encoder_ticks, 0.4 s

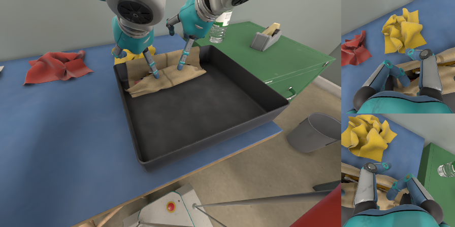R joints 57 61 -79 121 16 -68 -154, 511 -247 97, 75 0 -66, -27 -91 -31, 43, tips 0 -28 123, -17 0 79, 0 28 123, -98 0 107. L joints 93 0 -102 76 -138 72 47, 512 -96 91, 75 -2 -66, 24 -93 30, 43, tips 0 28 123, -17 0 79, 0 -28 123, -98 0 107. Torso joints 467. Base. Head -26 52. Camera 144 -33 254, 56 -27 -78, -44 -90 0
2701,2739,1150,3422,2234,1270,294,43,0,-28,123,-17,0,79,0,28,123,-98,0,107,3101,2051,884,2910,474,2868,2578,43,0,28,123,-17,0,79,0,-28,123,-98,0,107,467,0,0,2048,1755,2635

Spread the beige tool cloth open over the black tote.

2698,2737,1149,3419,2231,1272,295,42,0,-28,123,-17,0,79,0,28,123,-99,0,106,3099,2049,883,2907,473,2867,2578,44,0,28,123,-17,0,80,0,-29,123,-99,0,105,467,0,0,2048,1755,2635
